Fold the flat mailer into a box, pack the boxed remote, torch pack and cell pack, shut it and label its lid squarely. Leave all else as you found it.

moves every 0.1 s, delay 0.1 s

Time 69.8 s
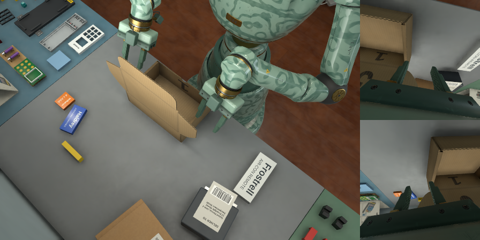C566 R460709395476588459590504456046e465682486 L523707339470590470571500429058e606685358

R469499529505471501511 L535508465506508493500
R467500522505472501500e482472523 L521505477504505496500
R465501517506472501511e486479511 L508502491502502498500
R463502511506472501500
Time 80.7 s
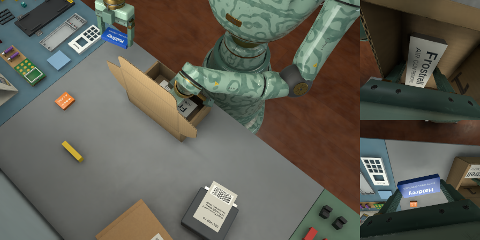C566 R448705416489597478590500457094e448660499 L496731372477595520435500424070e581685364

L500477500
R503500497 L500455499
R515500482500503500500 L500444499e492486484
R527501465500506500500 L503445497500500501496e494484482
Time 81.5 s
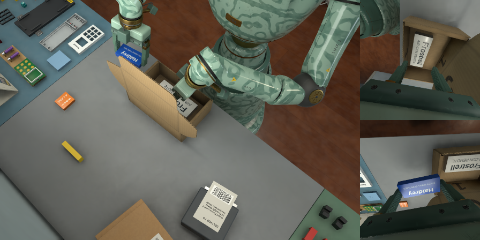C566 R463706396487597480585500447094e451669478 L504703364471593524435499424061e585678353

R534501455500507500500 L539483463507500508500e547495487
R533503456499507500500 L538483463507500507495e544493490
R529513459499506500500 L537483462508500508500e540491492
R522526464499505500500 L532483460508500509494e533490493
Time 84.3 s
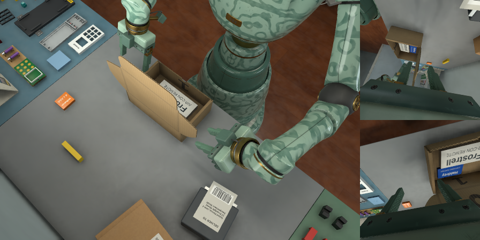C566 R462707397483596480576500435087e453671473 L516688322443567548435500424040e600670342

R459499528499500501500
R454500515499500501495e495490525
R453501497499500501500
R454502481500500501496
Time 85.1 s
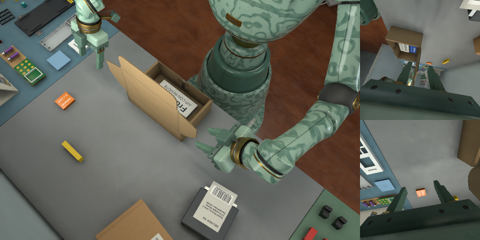C566 R427709394482596478577500436069e449666479 L516688322444567548435500424040e600670342

R464502461499499502500
R463502461499500502496
R463502461
R466501463499500502500
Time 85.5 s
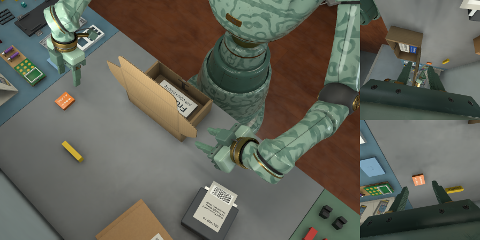C566 R411710379481596477577500436061e449663460 L516688322444567548435500424040e600670342

R479500476
hold
R500499499499500501500
hold
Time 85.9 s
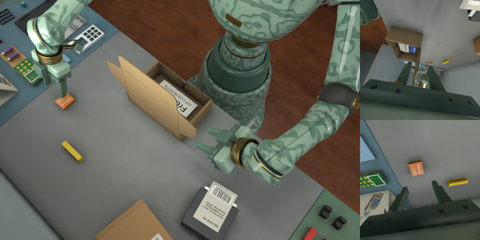C566 R404711371481595476577500436061e451657446 L516688322444567548435500424040e600670342

R500502500
R498517500
R496533501
R496541501
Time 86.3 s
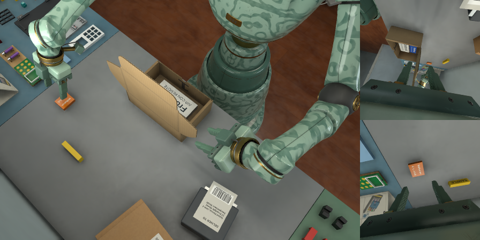C566 R403715371481595476577500436061e452657446 L516688322444567548435500424040e600670342

R497541500
R499533500
R500523500
R500512500
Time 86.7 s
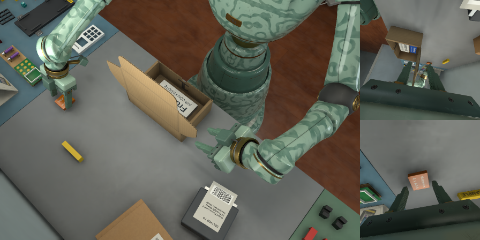C566 R402731371481595476577500436061e457657439 L516688322444567548435500424040e600670342

R501505500500501501483
R500502500
R500502500500500500500
R500501501500500500497
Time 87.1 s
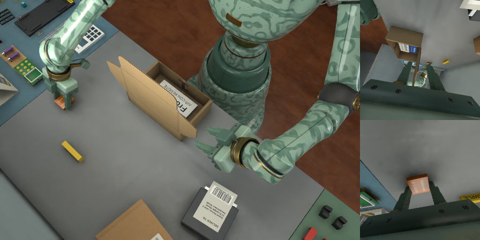C566 R402733371480595476577500436046e458656436 L516688322444567548435500424040e600670342

R500497500
R500481500
R501462501
R504451505
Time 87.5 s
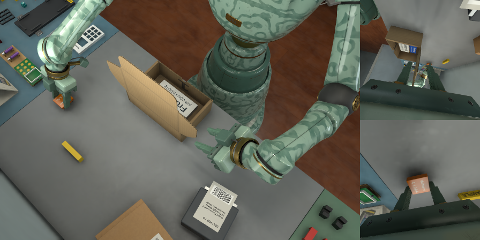C566 R402728371480595476577500436045e457657438 L516688322444567548435500424040e600670342

R508451508
R516460516500500499500e486506534
R526472525e488510541
R533484533
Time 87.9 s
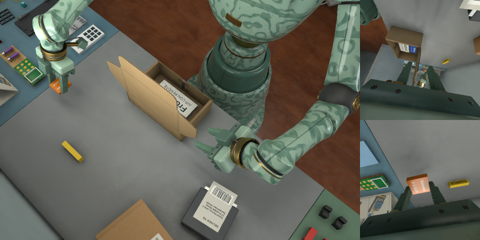C566 R407710376480595476576500436045e451660451 L516688322444567548435500424040e600670342

R537492535
R538497536
R538498536
R537498536
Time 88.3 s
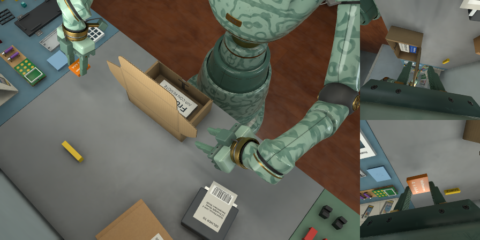C566 R422707390479595476576500436045e449665470 L516688322444567548435500424040e600670342

R537497536
R537497536
R538498536
R538498536
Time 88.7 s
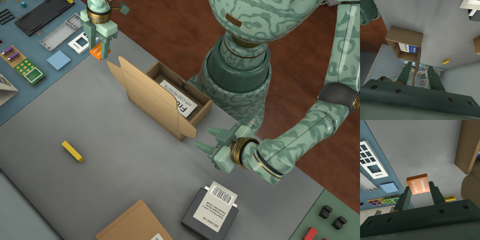C566 R438706406479595476577500436045e449665491 L516688322444567548435500424040e600670342

R536498535
R524498524
R511500510
hold
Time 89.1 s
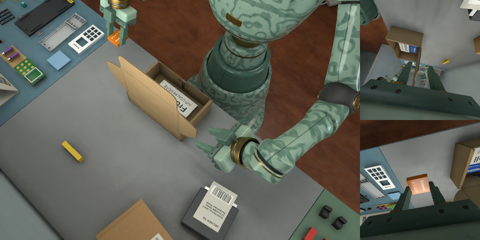C566 R448705416479595476577500436045e450663499 L516688322443567548435500424040e600670342

hold
R515500483
R530500466
R537500457500501500500
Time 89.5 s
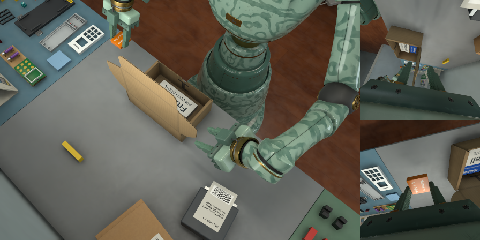C566 R452706411480595476577500436045e450664497 L516688322444567548435500424040e600670342

R538500457e514522446
R538501458500500500500e517519446
R537501458e519514448
R537500458e521509450
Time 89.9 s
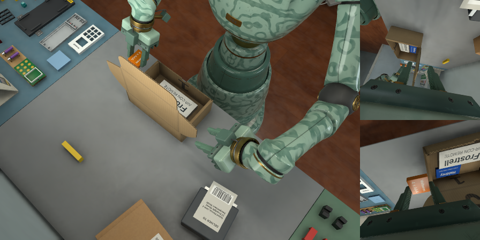C566 R468706393480595477576500435045e455673474 L516688322444567548435500424040e600670341

R537500458e523506452
R538501458e525504453
R537501459e527501455
R537500458
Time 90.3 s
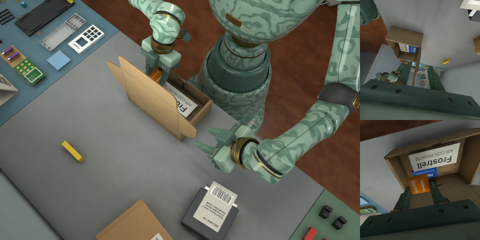C566 R485707373480595477576501435045e468676448 L516688322444567548435500424040e600670342

R536502459
R530514462
R522527467
R509542478
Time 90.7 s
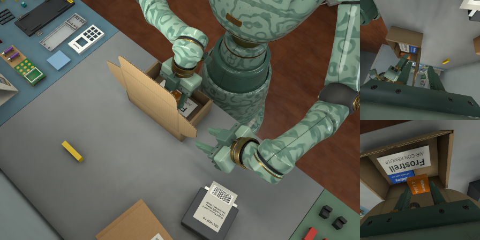C566 R497713357479595477576501435045e479674434 L516688322444567548435500424040e600670342

R499549488
R496544495
R497533499
R499520501
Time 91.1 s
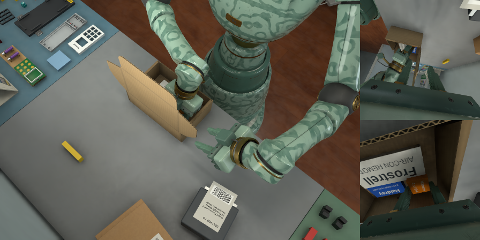C566 R497728353480595477576501435046e483676433 L516688322444567548435500424040e600670342

R499511502500500500510
hold
R498500500
R500484501
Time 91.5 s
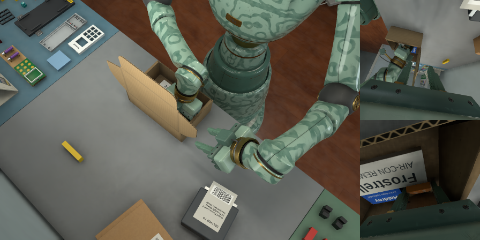C566 R497733353479595477576501435056e484677433 L516688322444567548435500424040e600670342

R501470502e492495499
R502463504
R504462506
R505462507
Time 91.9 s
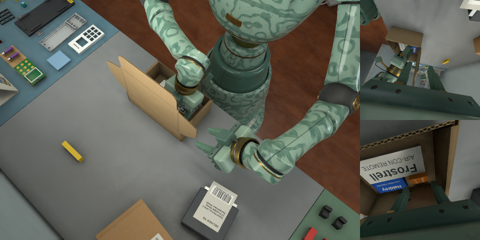C566 R498721354480595477576500435056e481675433 L516688322444567548435500424040e600670342

R503464508500499500500
R492473516497493499500
R479484524495487499500
R472489530494483500500
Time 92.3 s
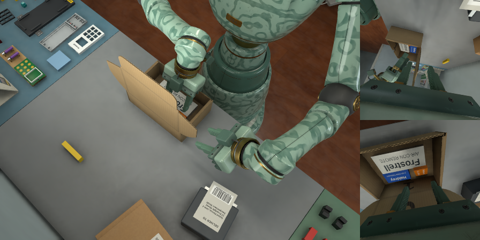C566 R497708359482594472580498440056e478675435 L517688322443567548435500424040e600670342

R472490530494482500496
R473490530494482499500
R472490530494482499500
R472489530493483500500
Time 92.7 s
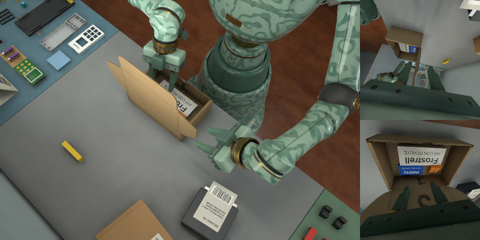C566 R485703371491591460593493463052e464676453 L516688322443567548435500424040e600670342

R472489530493483500500
R473490530494482499500
R473490530494482499496
R474490530493482500500
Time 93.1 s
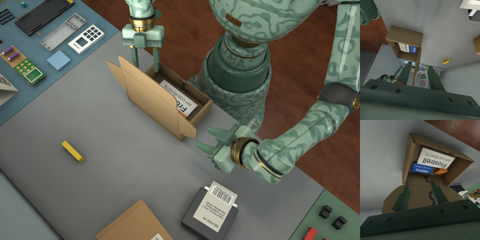C566 R474699384504587451599490488052e453671475 L516688322443567548435500424040e600670342

R474489530493482500500
R474489528494483500500
R475490524494483500500
R476491517493482499500
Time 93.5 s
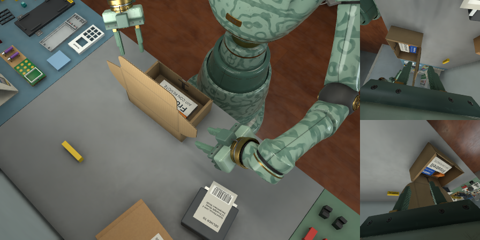C566 R463694396517582446598489514048e448662495 L516688322443567548435500424040e600670342

R478492510493482499496
R480493502493482500500
R482495496494483500500
R484496490494482500500
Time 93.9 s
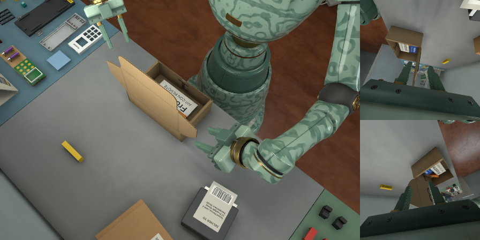C566 R454691399532576444591491540044e446656502 L516688322443567548435500424040e600670342

R485496486493482500500
R486496482493482500500
R486496480493483500496
R486496480494483500500
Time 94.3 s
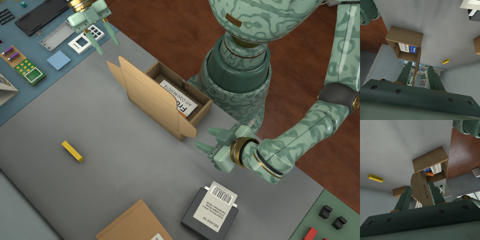C566 R447690393547571447578495563041e445659492 L516688322444567548435500424040e600670342

R488497482494484500500
R493497488496490500500
hold
R500500500500500501500
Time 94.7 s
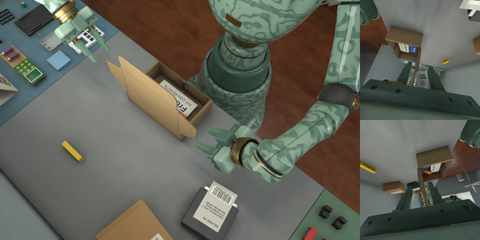C566 R443689386557567452565500576040e444659477 L516688322444567548435500424040e600670342

R500500501
R502502499500500500494 L498502502500500500494
R511512492 L490512509
R520522485500500500495 L481523517500500500496
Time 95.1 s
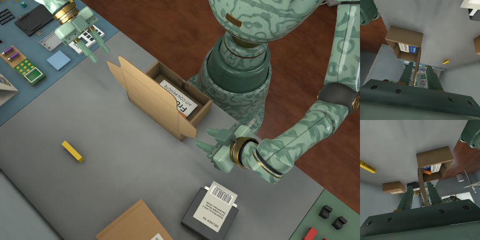C566 R444690386557567452565500576034e444659477 L516689322443567548435500424034e600670342

R523525483 L478525520
R519520486 L482520516
R512512492 L490512510
R505505497 L496505505
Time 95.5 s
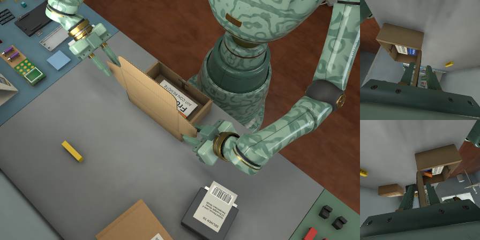C566 R452699380557567452564500576030e448665473 L508698329444567548435500424030e595675347

R501501499 Le504497496
L500500500e510491489
Le512487486
R501499500500500500470 L501500500500500500470e512486486
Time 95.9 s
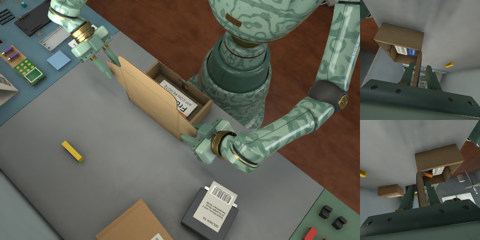C566 R453700379557567452565500576030e449666472 L507699330444567548435500424030e596674346

R501500500 Le507491491
R501501500 L500500501
hold
R500500501500502500500 L500499501501499500500
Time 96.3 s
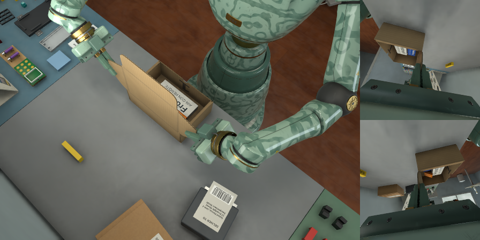C566 R453700379557567452565500576002e449666472 L507699330444567548435500424002e599671342

R503500504500511500500 L503499504501490500500
R506500507500521500500 L505499507500479500500
R509500509500527500500 L507500511500472500500
R509500508500528500500e510509537 L505500510500471500500
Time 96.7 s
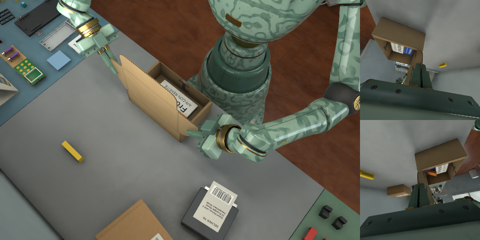C566 R455700381543567439582500557002e450668483 L509699332433567532456499410002e609675346

R509500505500528500500e512509531 L503500509501471500500
R509500504500528500500e512509523 L502500509501472499500
R510500503500528500500e514512516 L502500510501472499500
R510500502500528500500e519518508 L501500510500472499500
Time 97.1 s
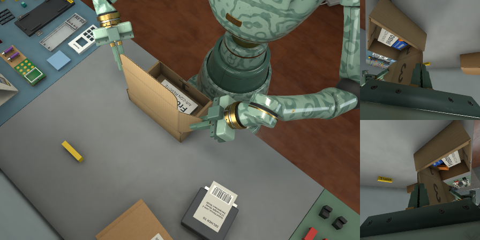C566 R458700382518567428597500525002e454671493 L509699336426567507491499400002e617679352

R510500501500528500500e526524499 L499500509500472499500e492522531
R509500499500528500500e532529492 L498500509501472499500e483524536
R509500498500527500500 L497500508501472499500e476523540
R508500497500527500500 L496501508500472499500e471521542
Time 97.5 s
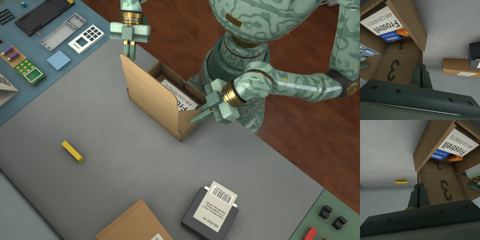C566 R462700383487567427599500483002e465681493 L509699340429567476532500405002e615688365

R508500496500528500500 L495500507500472500500
R508500496500528500500 L495500507500472500500
R507500495500528500500 L494500506501472500500
R506501495499527500500 L495501506500473501500
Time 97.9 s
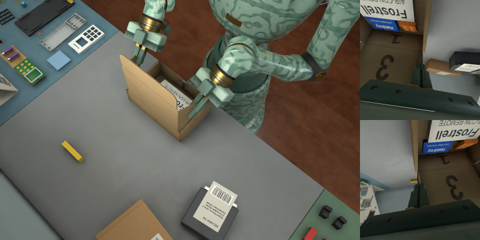C566 R466700381459567438584500445002e484693482 L507699343445566449567500426002e601696384

R506504501491519506500 L500504507493482507500e499503518
R507508508483508513500e496499533 L506508508485492513500e535503498
R508512512479501517500e484495547 L511512509480498517500
R507513511479500518500e490494540 L511513508479499517500
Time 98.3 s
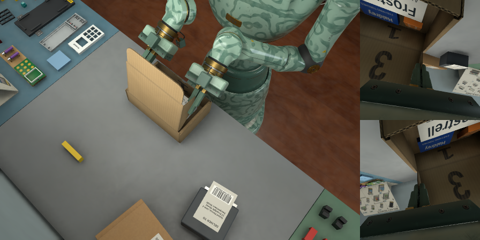C566 R469702382439551439570498429002e495696481 L507701347449551431581502442002e600698392

R506515510479501518500e497495529 L509515506478499518500
R505515509479501517515 L508515505479499517500
R504510506486500511500 L506511504486500511500
R502505503 L503506502494500505500
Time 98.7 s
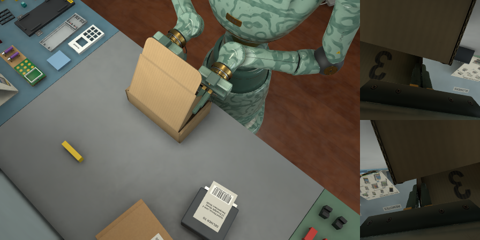C566 R472708385431513429571495430017e492694494 L510707350441513421580505441002e615697391

hold
R501500501500500500500 L501500500500500500500
R508498509 L501500500
R517497518
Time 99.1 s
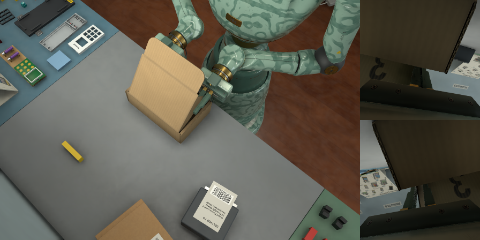C566 R473708387431512429571495430017e493694496 L510707350441512421580505441002e615696391

R522497523
R520495524
R498493525505495501500e481486528
R474490526510488501500e450471535
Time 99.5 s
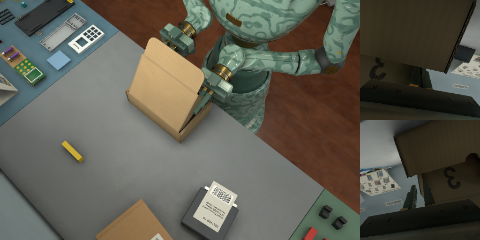C566 R480706395431513428572495430017e497693502 L510707350440512421580505440002e615696390

R462485517515481501500e429458531
R464482505518477502500e424449518
R472480492520475503500e427445502
R477480486521474503505
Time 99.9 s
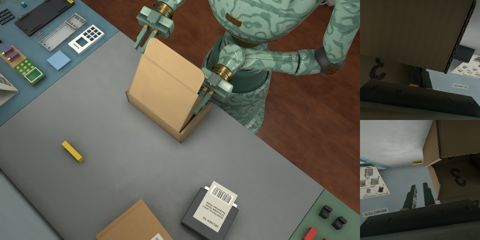C566 R466700401453529417588511454017e472677514 L511707350441512420580504441002e615697391

R483480483522474502500
R488479483522475501504
R493478482521475501500
R497477482521475502506
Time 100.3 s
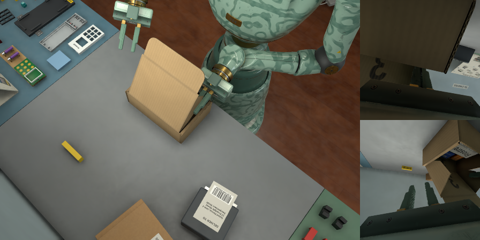C566 R459691394482554418597522493026e448655508 L511707350441512420580504441002e615696391

R502476482521474502500
R508475482522474501509
R514475481522474501500
R520475479521474502512
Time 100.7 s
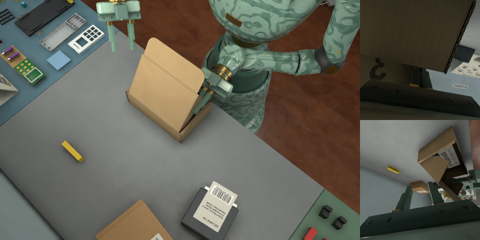C566 R460681386508577436592519535041e438641494 L511707350441512420580504441002e615696391

R529478476520475502500
R537481473519477501512
R544487471517481501500
R545491472514484501500
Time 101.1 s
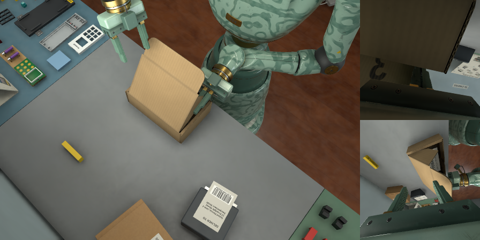C566 R473673376524591466573507568065e436633466 L511707350441512420580504441002e615696391

R530495482508490501500
R512498494
R501500500500500500500
hold
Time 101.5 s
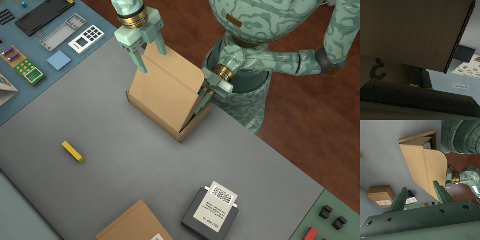C566 R483671369526594478565500576065e441628447 L511707350441512421580504441002e615696390

hold
L500500500
R500499501
R504503502
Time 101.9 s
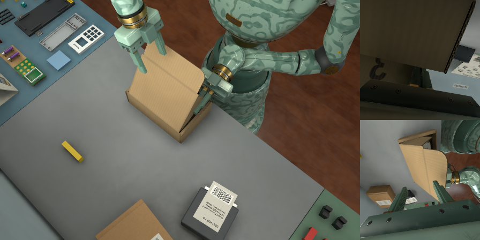C566 R483671369526594478565500576065e441629447 L511707350441512420580504441002e615696391

R513511505
R518517508500499500500
R516518511
R511519511
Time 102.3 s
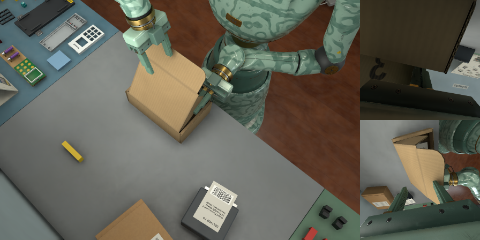C566 R488676372526594478564500577065e441631448 L511707350440512421580505441002e615696391

R507521508
R504523505500500500505
R503524504
R501524502
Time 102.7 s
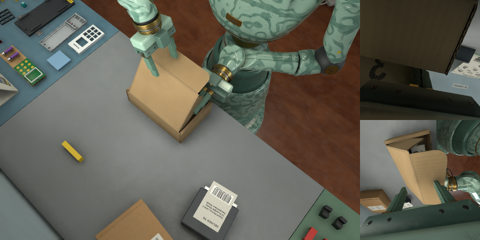C566 R491684374526594478564500577070e441635449 L510707350440511421580505440002e615696390

R499522500
R497519497498500502484
R497516497495500505500
R496512496492500507480
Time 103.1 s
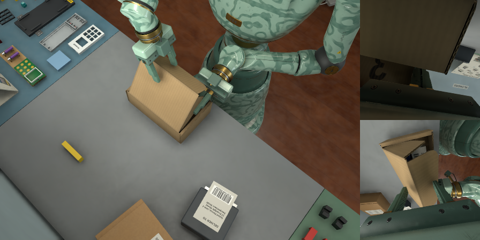C566 R490692374524594476564504577054e442641451 L511707349441512420580504441002e615696390

R495510495491500507500
R496510496492500506490
R495508495493501506492
R494509495495501505500 L500499501501500500515
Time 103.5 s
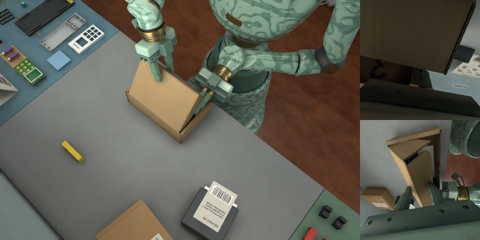C566 R489693373517592466563516576043e442643453 L511707350441511420581505441002e615696390

L500498501501501500500
L500500501
R499503498499500501500
R499503499 L503499505
